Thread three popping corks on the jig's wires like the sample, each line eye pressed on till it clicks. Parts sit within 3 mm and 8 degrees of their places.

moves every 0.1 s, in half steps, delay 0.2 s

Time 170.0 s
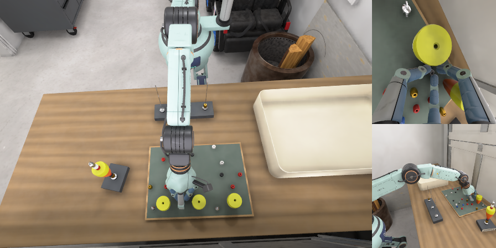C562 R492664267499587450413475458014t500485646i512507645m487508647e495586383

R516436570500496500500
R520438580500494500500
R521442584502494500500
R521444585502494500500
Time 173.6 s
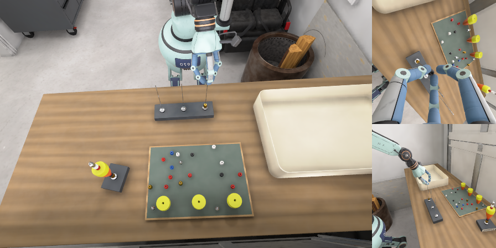C562 R515620356508587452421476443014t500484646i512507645m487508647e495525462

R500534500
R500526500
R500516500
hold
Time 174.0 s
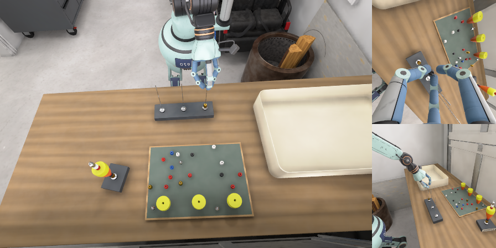C562 R515628356508587452421476443014t500484646i512507645m487507647e496526458

Rt500501500m503497498
hold
R502498498m502498498
R504488483t500501500m500499500
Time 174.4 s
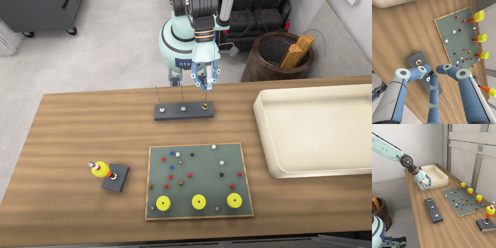C562 R515629356508587452421476443014t500484647i512507645m488507647e496526457

R510480461502500500500t500500499i501501500m498501500
R516486435504498501500t500492500i507504501m491506501
R525500417504496501500t500491500i509505501m490506501
R532516411504496501500t500492500m492505500
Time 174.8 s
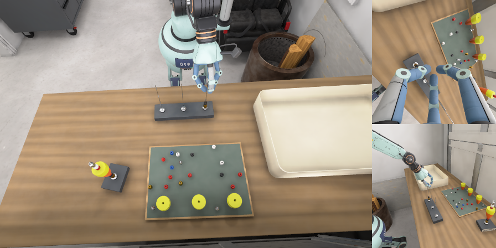C562 R517626348508588454422477442017t500483646i513508645m486508646e497527451

R534528413504498501500t500496500
R537536416504498501500i503502500
R537540418504496501500
R539542418502496502500
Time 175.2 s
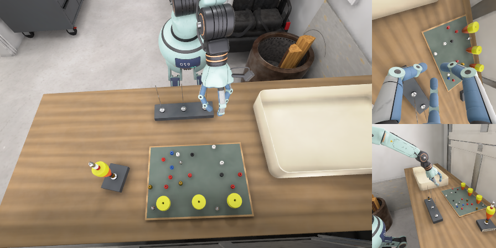C562 R523630331508590457423478440033t500475646i521512646m478512646e501532436

R539542418502496502500
R541542419504496499500
R540544420504496499500
R538544420504496501500
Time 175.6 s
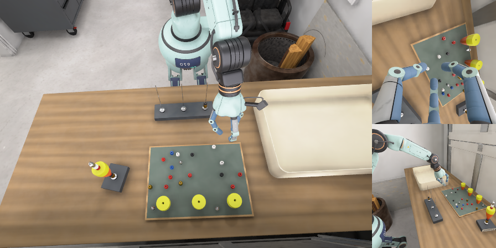C562 R531639314508592461425480437035t500475646i522513646m478513646e506543417

R538544422504496501500
R535550427502498502500
R528556434502498502500
R520554451
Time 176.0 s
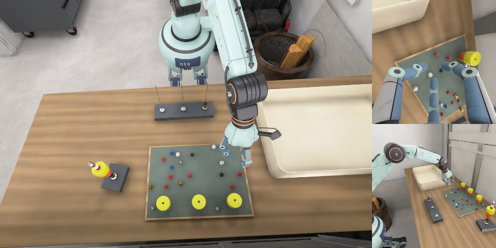C562 R540649296509593465427482434035t500475646i522513646m478513646e512561399

R512544471500498500500
R505522487
hold
hold
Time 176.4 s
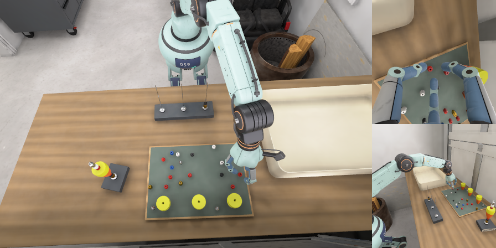C562 R544660287508594467428483433035t500475646i522513646m478513646e516579389

hold
R500500500
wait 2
R497506503t500505500i496497500m505497500
R495512503t500502500i499499500m501499500
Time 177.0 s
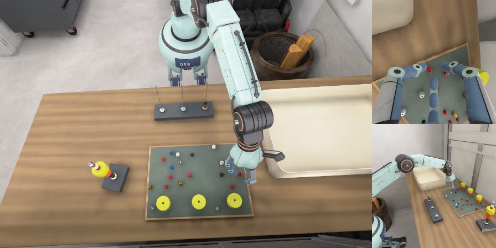C562 R544660287508594467428483433035t500475646i522513646m478513646e516579389

R496518499i498499499m503499499
R499520496t500504500i496498500m504498500
R501520494
R501516494
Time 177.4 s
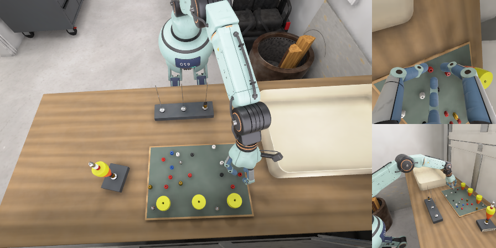C562 R543663287508594467428483433030t500477646i520511646m480511646e516580388

R501510496t500504500i496498500m504498500
Rt500504500i496498500m504498500
R500498502t500500501i499500500m501499500
R498490502t500501500i498499499m503498499
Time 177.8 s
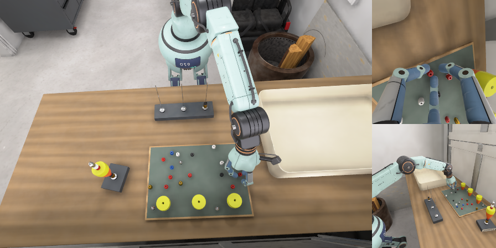C562 R543665286508594467428483433021t500482646i517509646m484509646e516582387

R494470511t500502499i498498499
R491450525m503498499
R485438544500502500500
R480432560
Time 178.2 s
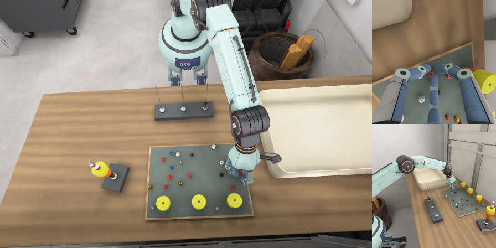C562 R542661288508594467428483433015t500484646i513508646m487508646e515576390

R476434569502502500500
R473438574502504500500
R472442576
R472442578502504502500
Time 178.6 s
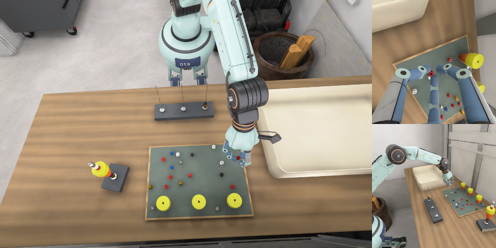C562 R538647301508594466427483434014t500484646i513507645m487508646e511556403

R472442576502504502500
R472442576502504500500
R472442576502504500500
R472442578502504500500
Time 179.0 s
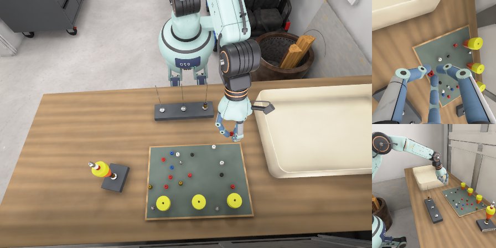C562 R532634318507594466425482436014t500484646i512507645m487508646e506542419

R471446580502504500500
R471452580502504502500
R469460583502504502500
R472472578m501497499
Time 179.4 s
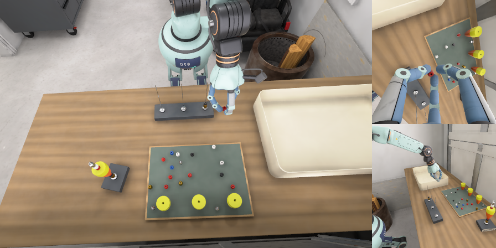C562 R526624333507594466423483438014t500484646i512507645m487508646e502534433

R479486562502502500500
R483494545
R491500523
hold
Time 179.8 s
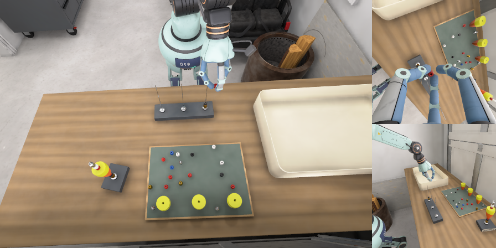C562 R520617349506594466422483440014t500484646i512507645m487508646e498528449

hold
hold
hold
hold
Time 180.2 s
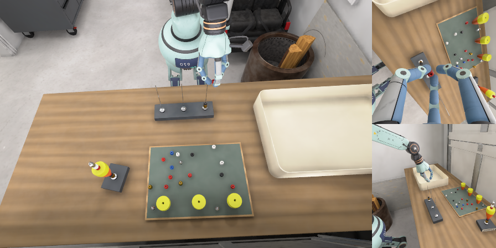C562 R519617352506594466422483440014t500484646i512507645m487508646e497527452

hold
R488500509
R475500518
R477500515
R486502509502500498500
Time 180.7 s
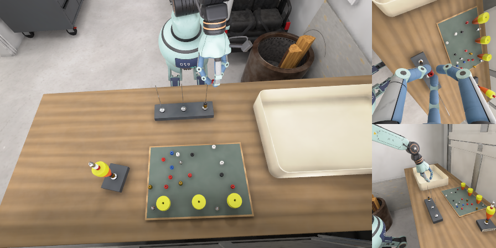C562 R518617353506594466422483440014t500484646i512507645m487508646e497527454

R493508504
R498514500
R500518500
R500522500
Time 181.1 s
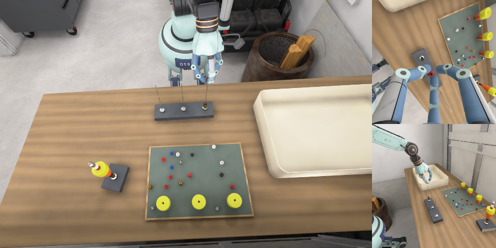C562 R515618355507594467422485440014t500484646i512507645m487508646e497526455

R500530500
R500536500
R500536500
R500528500
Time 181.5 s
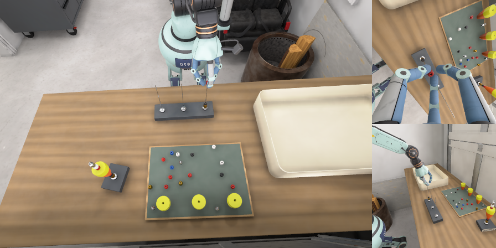C562 R515623355507594467422485440014t500484646i512507645m487508646e497527453

R500514500
hold
R500500500
hold
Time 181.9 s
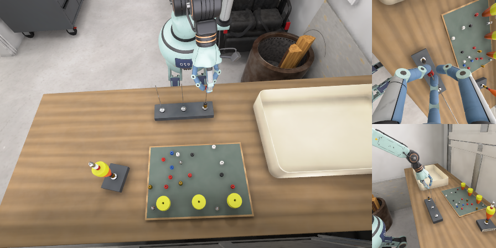C562 R515629355507594467422485440014t500484646i512507645m487508646e497527450

R501500496t500501500
R505492478m501499500
R508484455498500500500t500499500i501501500m499501500
R515490427494500499500t500495500i504502500m495504500
R518504408487500499500t500483500i515509501m484509500
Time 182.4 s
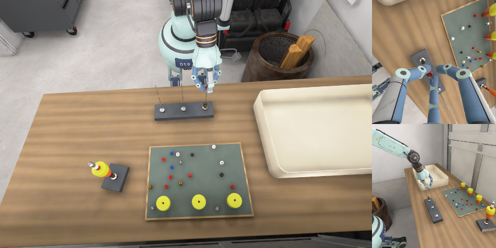C562 R515628352507594467422484440013t500485646i512507645m487507646e498528447

R521514399487500499500t500475500i523513501m477513500
R520516397487500499500i520512501
R520518395487498499500m488507500
R521518399487498499500
